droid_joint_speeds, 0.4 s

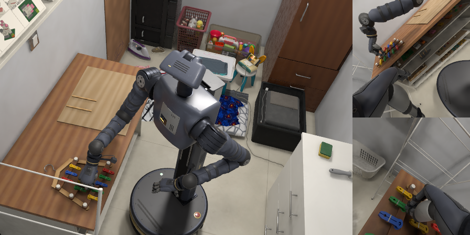R joints 12 18 -27 106 23 -71 -1, 496 -97 48, 0 1 -100, 85 53 0, 0, tips 14 42 124, 23 47 125, 5 48 125, -10 43 56, -22 42 51. L joints -45 10 -2 140 35 -71 -55, 199 137 35, 0 0 -100, -50 86 0, 96, tips 15 12 123, 21 -106 124, 4 -106 125, -13 -107 122, -28 -104 102. Torso joints 732. Base. Camera 870 748 1622, -49 -46 -74, -77 63 11

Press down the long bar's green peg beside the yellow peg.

[0.07, 0.01, 0.02, 0.11, 0.03, -0.16, 0.04, 1.00, -0.002, -0.003, 0.002, 0.000, 0.000, 0.000, 0.000, 0.000, 0.000, 0.000, 0.000, 0.000, 0.000, 0.000, 0.000, 0.01, 0.00, 0.00, -0.01, 0.00, 0.00, 0.00, 0.00, 0.000, 0.000, 0.000, 0.000, 0.000, 0.000, 0.000, 0.000, 0.000, 0.000, 0.000, 0.000, 0.000, 0.000, 0.000, 0.002, 0.000, 0.000, -0.002]
